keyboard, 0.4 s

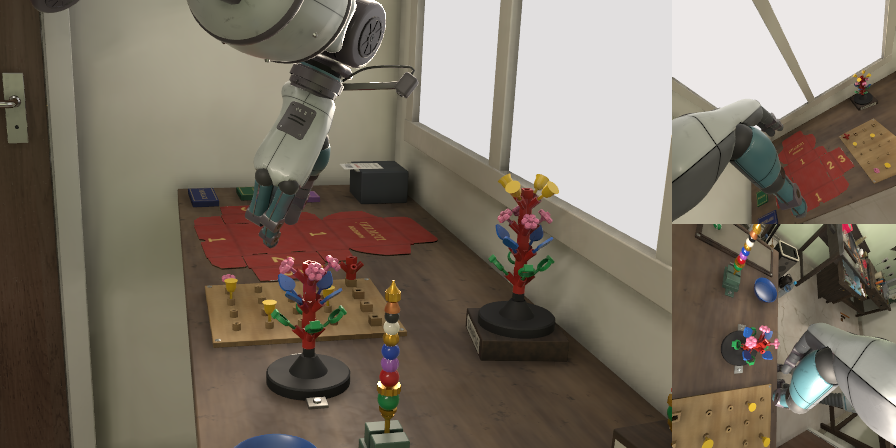R -62 286 1009, -17 89 42, -43 32 -84, 16, tips 22 32 153, 23 84 154, 9 54 93. L -212 -74 1423, 0 100 0, -97 0 -24, 119, tips 22 14 152, 30 -130 154, 6 -130 154. Camera 463, 1 27 96, 100 -2 0

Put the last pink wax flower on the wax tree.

R> a26 f25 w60 k5 e14 j4 x1
